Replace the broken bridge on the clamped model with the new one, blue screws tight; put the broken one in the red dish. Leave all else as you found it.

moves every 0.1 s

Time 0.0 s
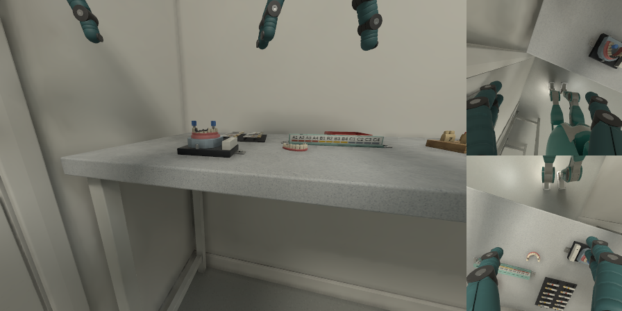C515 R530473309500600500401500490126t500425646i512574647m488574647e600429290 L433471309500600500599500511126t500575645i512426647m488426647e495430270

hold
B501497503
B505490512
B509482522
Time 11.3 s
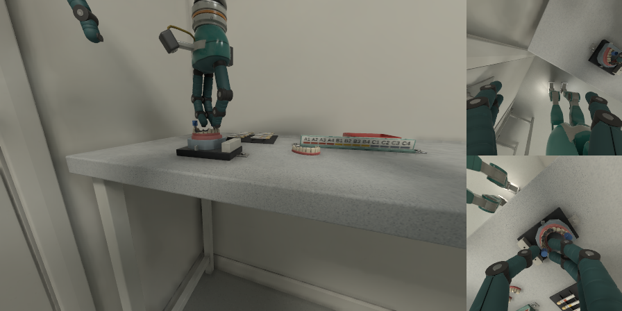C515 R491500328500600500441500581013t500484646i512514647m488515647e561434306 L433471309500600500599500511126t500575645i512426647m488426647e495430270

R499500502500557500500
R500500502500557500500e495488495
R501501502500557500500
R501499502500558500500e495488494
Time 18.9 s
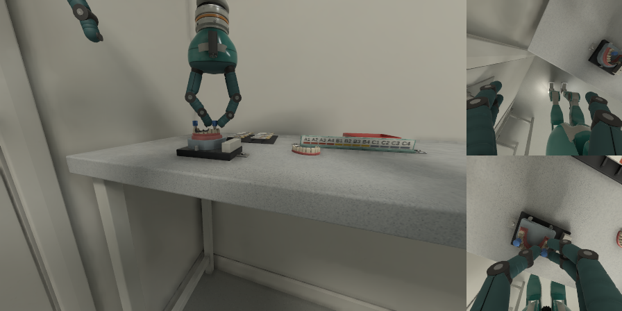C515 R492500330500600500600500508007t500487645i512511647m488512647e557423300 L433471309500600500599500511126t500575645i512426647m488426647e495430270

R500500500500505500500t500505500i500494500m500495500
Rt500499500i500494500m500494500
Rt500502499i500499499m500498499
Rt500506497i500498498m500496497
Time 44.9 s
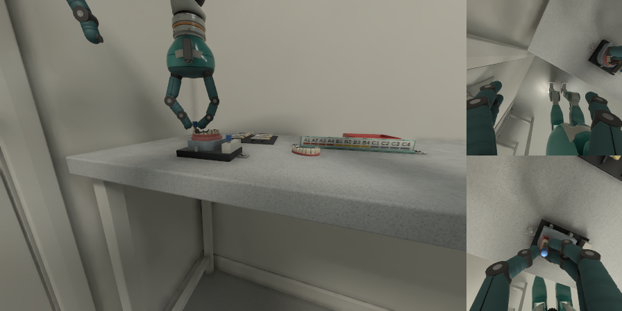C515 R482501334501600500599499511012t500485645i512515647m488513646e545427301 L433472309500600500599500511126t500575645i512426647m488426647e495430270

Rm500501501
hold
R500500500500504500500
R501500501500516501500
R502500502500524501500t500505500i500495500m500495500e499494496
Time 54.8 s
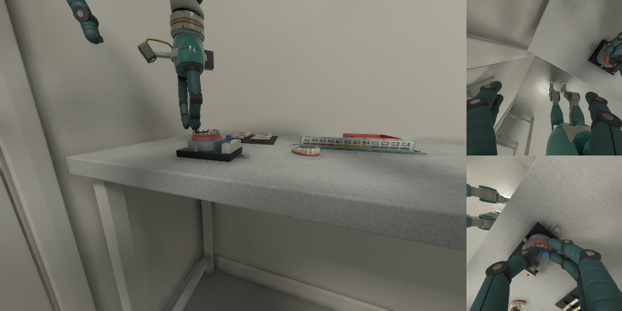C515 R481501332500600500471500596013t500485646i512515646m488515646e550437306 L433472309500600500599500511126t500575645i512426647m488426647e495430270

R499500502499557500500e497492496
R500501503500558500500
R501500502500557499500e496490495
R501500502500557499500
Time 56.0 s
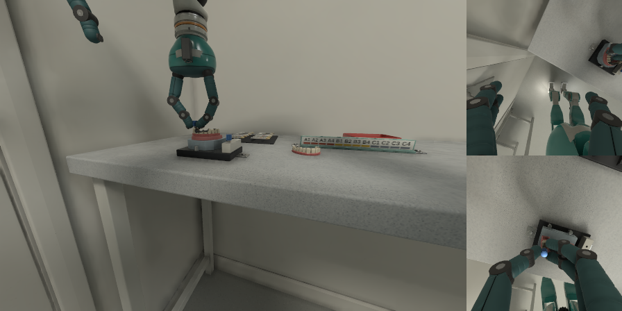C515 R482501334499600500600501499006t500487646i512510647m488510646e546426301 L433471309500600500599500511126t500575645i512426647m488426647e495430270

Ri500495500m500496500
R500500500500500500500i500495500m500496500
R499500500500489500500m500496500
R498500500500467500500t500504499i500499499m500499499
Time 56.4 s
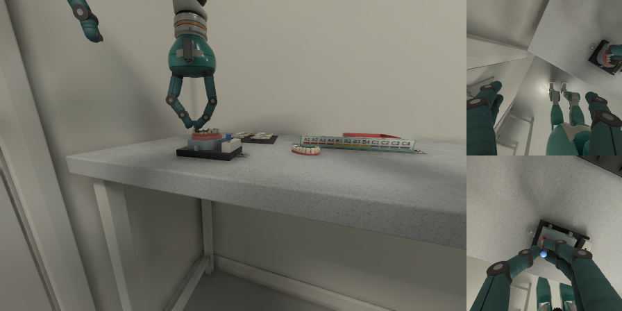C515 R482501334500600500599501513004t500486646i512507648m488507647e546427301 L433471309500600500599500511126t500575645i512426647m488426647e495430270

R498500500500449500500t500507497i500496497m500497498
R497500499500443501500t500509496i500493496m500495497e503510506
R497500498500442501500i500490496m500496498
R498499497501443501500t500507497
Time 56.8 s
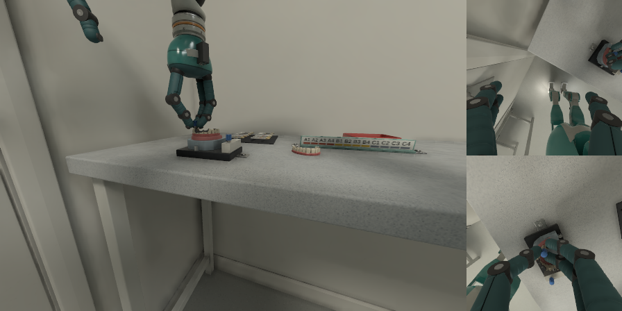C515 R481501333500600500556500583000t500489644i512506646m488507646e548431304 L433471309500600500599500511126t500575645i512426647m488426647e495430270

R498499497500443501500i500491496e504508504
R499499498500443500500m500494498
R499499498501442500500t500506498
R499499498500443501500i500499500e504509504
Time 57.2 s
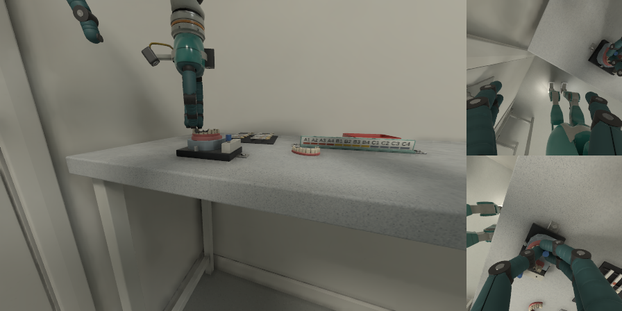C515 R481501332500600500474500597000t500490644i512501644m488507646e550436306 L433472309500600500599500511126t500575645i512426647m488426647e495430270

R499499498500443501500
R499499498500442501500
R499499497500442501500e503507503
R500499497500442501500
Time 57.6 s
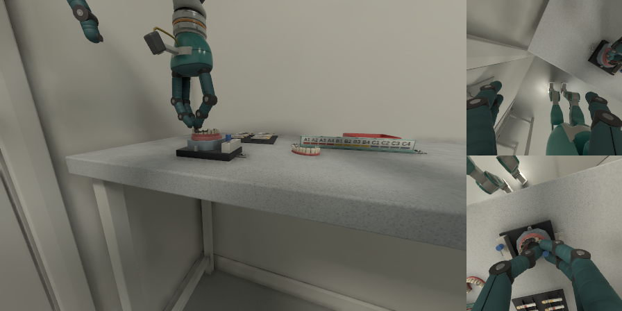C515 R482501332499600500410499543000t500490644i512501644m488507646e551440307 L433472309500600500599500511126t500575645i512426647m488426647e495430269

R500499497501442500500
R501500497501442500500e502508503
R501499497500442500500
R501499497500442500500e502506502
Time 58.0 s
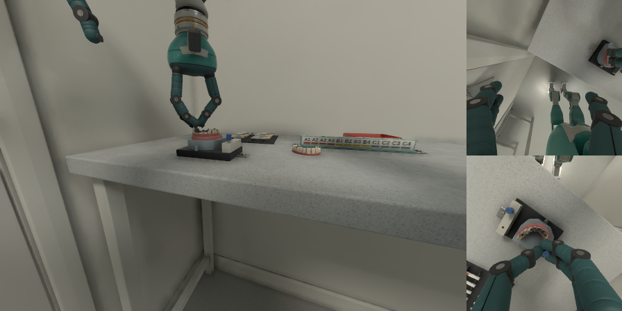C515 R483501332499600501405500469000t500490644i512501644m488508647e553443309 L433472309500600500599500511126t500575645i512426647m488426647e495430269

R502499498500443500500
R502499498500442500500
R502500498500442500500e500506502
R502500499500442500500
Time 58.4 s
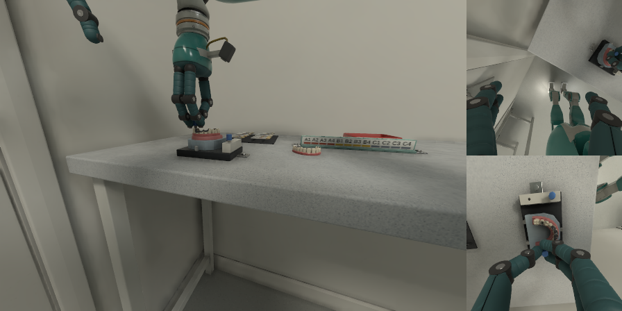C515 R483501333499600500472500404000t500489645i512501644m488507646e554446310 L433472309500600500599500511126t500575645i512426647m488426647e495430269

R502499500500443499500
R502500500501442499500e501506501
R502500500501442500500
R502499501500443500500
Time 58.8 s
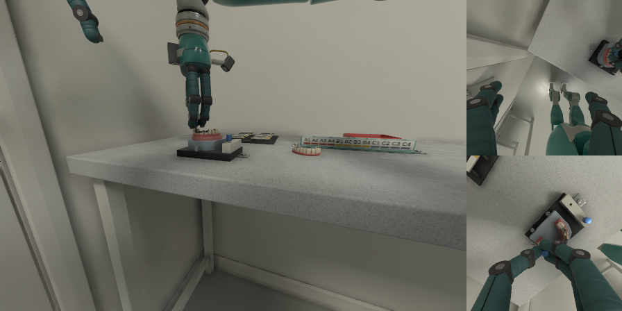C515 R482501333499600500556501417000t500489645i512501644m488506646e553450310 L433472309500600500599500511126t500575645i512426647m488426647e495430270

R502500501500452500500e499503501
R502500501501473500500t500503499i500505501m500500499
R503499501501490499500t500497500i500511502m500506500
R503499501500498499500t500495501i500513502m500508500
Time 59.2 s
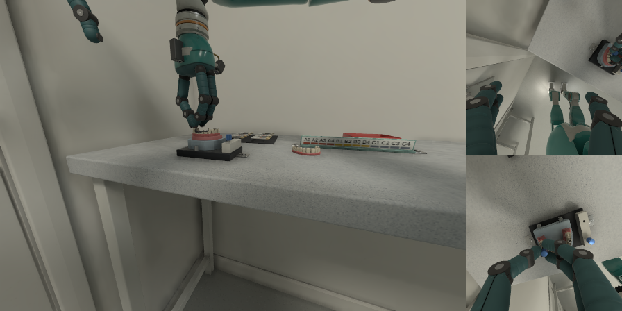C515 R482501334500600500581500442004t500487645i512507645m488509646e553450311 L433471309500600500599500511126t500575645i512426647m488426647e495430270

Rm500508500
Rt500497501
Rt500499500m500502500
R500501499500511500500
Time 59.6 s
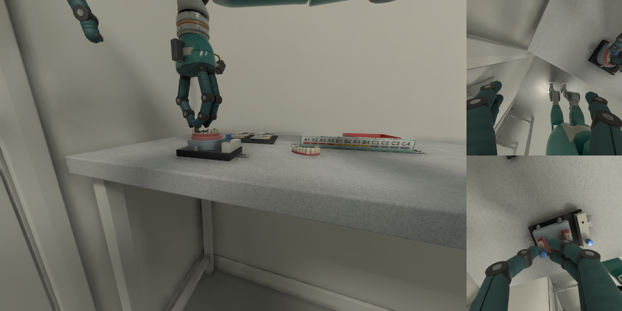C515 R483501334500600500580500440014t500484646i512514646m488515646e553450311 L433471309500600500599500511126t500575645i512426647m488426647e495430270

R501500499500533500500
R501500498499551500500e502496500
R501500498499557500500
R501500498499557499500e501492498 Le500500500
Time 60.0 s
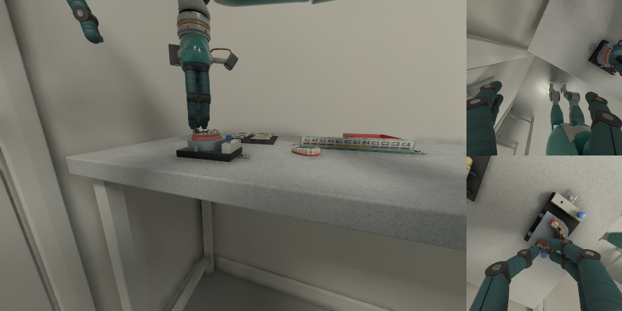C515 R483501333499600500529500404013t500484646i512514646m488515646e554449310 L433472309500600500599500511126t500575645i512426647m488426647e495430270

R500500497499557499500
R499500497500558500500
R499500497500558500500e500492498
R499500498499557500500
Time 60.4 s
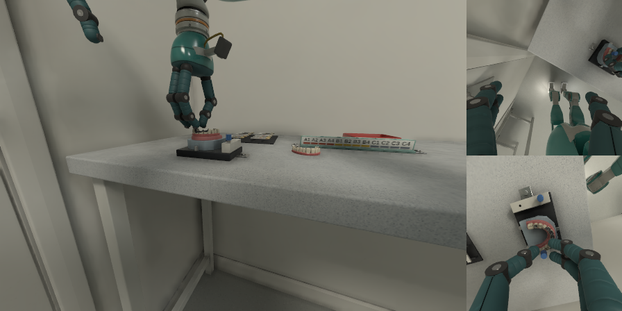C515 R483501332499600500437500422013t500484646i512514646m488515646e554446310 L433471309500600500599500511126t500575645i512426647m488426647e495430270

R498500499499557500500e498490497
R498500499499558500500
R498500499499558499500
R498500500499558499500e496492497
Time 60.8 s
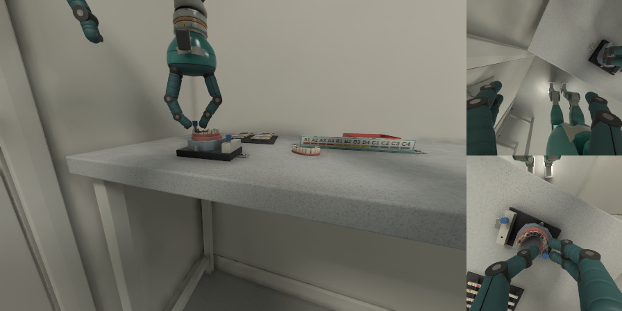C515 R482501331500600500401500487013t500484646i512514646m488515646e553443309 L433472309500600500599500511126t500575645i512426647m488426647e495430270

R497500501500558500500
R497500500500557500500e496492497
R498500500499557500500
R498500502499558500500e495490496
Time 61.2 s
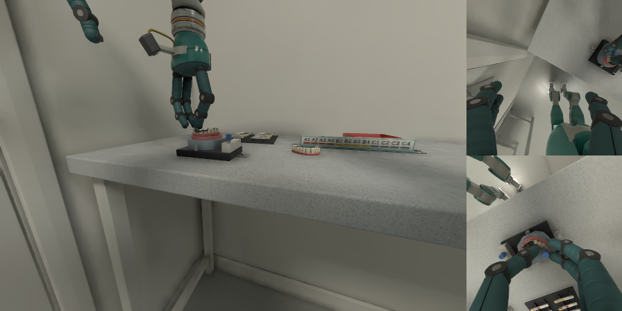C515 R481501332499600500434500575014t500484646i512514646m488515646e551439307 L433471309500600500599500511126t500575645i512426647m488426647e495430270

R498500502500557500500t500501500
R499500502500557499500
R500500502499557500500e496491496
R500500502500557500500
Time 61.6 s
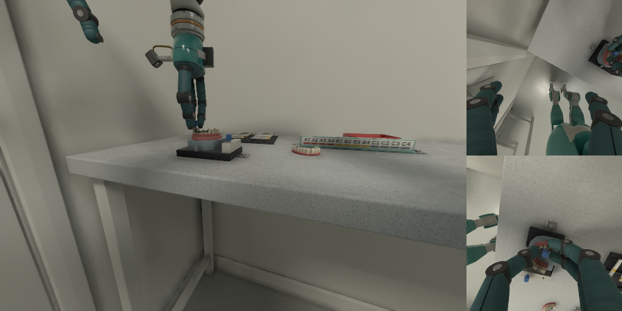C515 R481501333499600500514500599013t500485646i512514646m488515646e549435305 L433472309500600500599500511126t500575645i512426647m488426647e495430270

R501500502500557500500e496489495
R501500502499558500500
R501500502499558500500
R502501501500557499500e495489494
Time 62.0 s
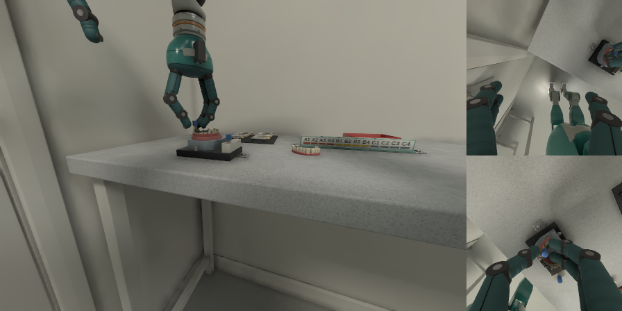C515 R481501334499600500585501553013t500485646i512514646m488515646e548431304 L433471309500600500599500511126t500575645i512426647m488426647e495430270

R503500501500557499500
R502499500500547500500t500505500i500495500m500496500
R501500500500527500500e497493496
R500500500500510500500t500505500m500496500
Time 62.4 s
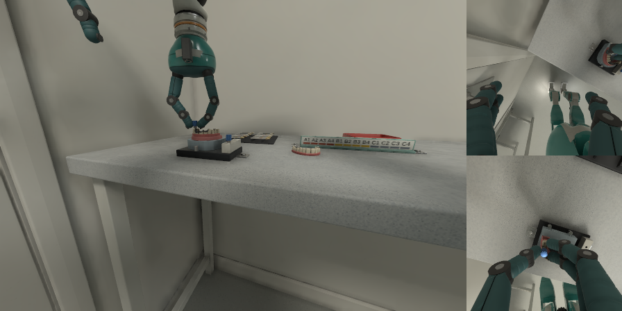C515 R482501334499600500600501499007t500487646i512511647m488512646e546427301 L433472309500600500599500511126t500575645i512426647m488426647e495430270

R500500500t500499499i500495500m500496500
Rt500499499i500495500m500496500
R501500500500500500500i500495500m500496500
R501500500m500496500
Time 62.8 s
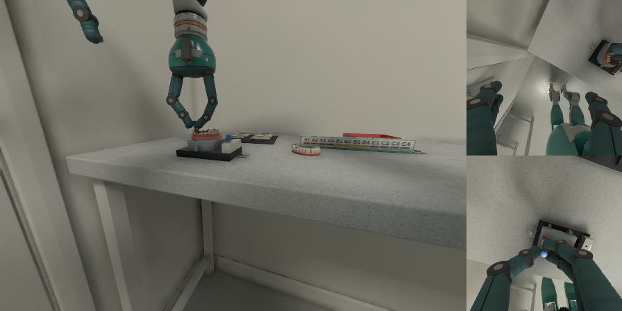C515 R482501334499600500600501498004t500486645i512506647m488508646e546427301 L433472309500600500599500511126t500575645i512426647m488426647e495430270

R500500500500489500500m500496500
R498500500500467500500t500503499i500498499m500499499
R497500500500449500500t500506498i500495498m500497498e503510505
R497500499500443501500t500509496i500491496m500495497
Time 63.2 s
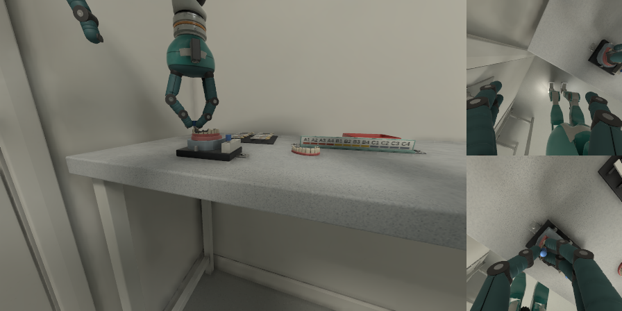C515 R482501334500600500586500551003t500487645i512509648m488507646e547429302 L433472309500600500599500511126t500575645i512426647m488426647e495430270

R497500498500442501500m500496498
R498500497500442501500t500507497e503509505
R498500497501442501500m500495498
R499499498501443500500
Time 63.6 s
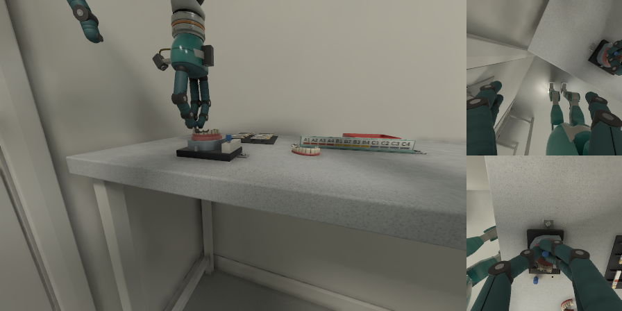C515 R481501333500600500517500598000t500489644i512500644m488507646e549434305 L433471309500600500599500511126t500575645i512426647m488426647e495430270

R499500498500443500500e503509504
R499500498500442501500t500506498
R499499497500442501500
R500499497500442501500e503507503
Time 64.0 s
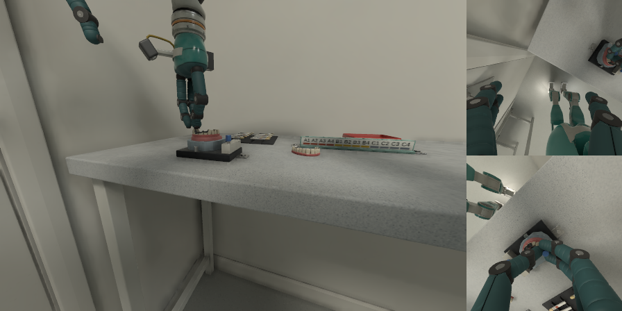C515 R481501332500600500436500577000t500490644i512500644m488507646e551439307 L433472309500600500599500511126t500575645i512426647m488426647e495430270

R500500497500442500500
R500499497501442500500
R500499497500442501500e503508503
R501500497500442500500
